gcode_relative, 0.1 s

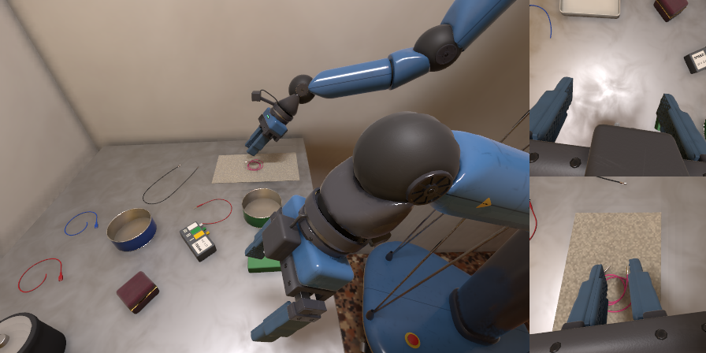R 688 -23 60, 60 36 -71, 51 -86 0, 26. L 492 418 173, 51 25 -82, 44 -90 0, 94. Camera 424 547 483, 28 -70 -65, -94 -32 -6

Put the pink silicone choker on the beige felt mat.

T1 G91 G1 X-4.6 Y-2.7 Z7.9 A0.0 B0.0 C0.0 S34.0
T2 G91 G1 X0.1 Y0.0 Z0.0
